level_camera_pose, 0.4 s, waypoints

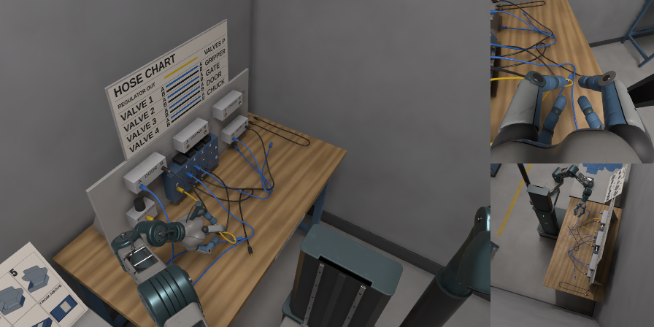R -91 971 712, 57 64 51, 13 55 -83, 38, tips 0 -28 158, 28 0 158, 0 29 157, -28 0 157. Base. Camera 1146, 1 69 73, 100 -1 0
R477743428557564551513555417038t500500500i500500500m500500500r500500500 B500500500

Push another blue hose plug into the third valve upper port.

R499752446571565527482554418038i501500500
